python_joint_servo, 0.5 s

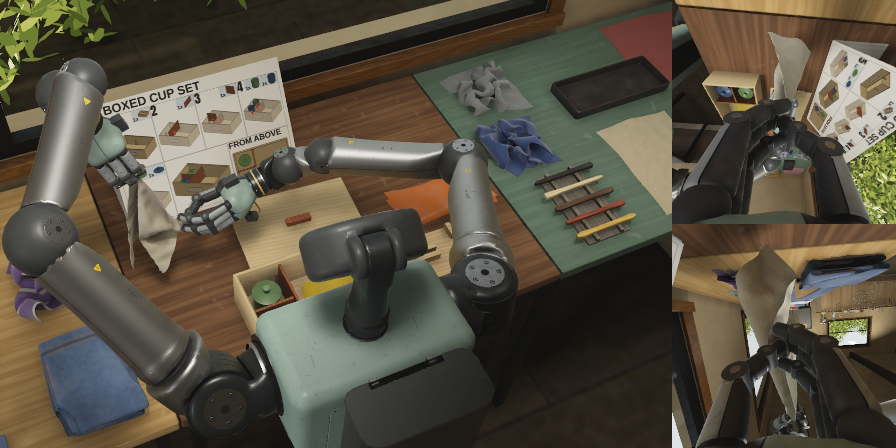R joints 82 31 -93 93 -17 26 -18, 560 132 176, -4 95 -30, -100 -4 1, 0, tips 0 -6 145, 23 -3 145, 0 8 149, -23 -4 145. L joints 145 33 -132 81 -75 60 -46, 562 231 367, -1 -35 -94, 100 0 -1, 0, tips 0 2 144, 23 -1 145, 0 -11 149, -23 -1 145. Torso joints 614. Base. Camera -525 382 1554, 55 -30 -78, -42 -91 5
right.servo_j([1.423, 0.540, -1.629, 1.621, -0.293, 0.461, -0.314])
right.gripper.move(0.000)
right.move_thumb(0.000, -0.006, 0.145)
right.move_index(0.023, -0.003, 0.145)
right.move_middle(0.000, 0.008, 0.149)
right.move_ring(-0.023, -0.004, 0.145)
left.servo_j([2.528, 0.576, -2.309, 1.407, -1.315, 1.046, -0.804])
left.gripper.move(0.000)
left.move_thumb(0.000, 0.002, 0.144)
left.move_index(0.023, -0.001, 0.145)
left.move_middle(0.000, -0.011, 0.149)
left.move_ring(-0.023, -0.001, 0.145)
torso.move(0.614)
base.move(0.000, 0.000, 0.000)

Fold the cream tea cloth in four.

right.move_thumb(0.000, 0.002, 0.142)
right.move_middle(0.000, -0.003, 0.145)
right.move_ring(-0.023, -0.003, 0.145)
left.move_thumb(0.000, -0.003, 0.141)
left.move_index(0.023, -0.002, 0.145)
left.move_middle(0.000, -0.002, 0.145)
